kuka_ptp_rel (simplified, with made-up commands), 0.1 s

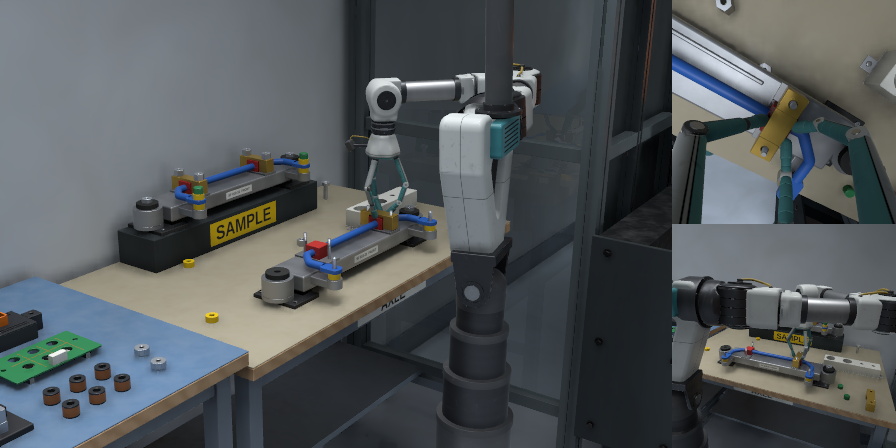R joints 87 87 -86 119 -91 89 -47, 370 -372 924, 0 0 -100, -19 -98 0, 28, tips 0 -29 199, 12 11 198, -13 11 198. Torso joints 342. Base. Camera -466 1726 1648, 40 -86 -32, -91 -42 0

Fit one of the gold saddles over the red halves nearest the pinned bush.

PTP_REL {A1 -0.01, A2 -0.02, A3 0.00, A4 -0.05, A5 0.01, A6 -0.01, A7 -0.03}
GRIP(30.2)
SET_thumb({thumb_x 0.0, thumb_y -1.1, thumb_z 0.0})
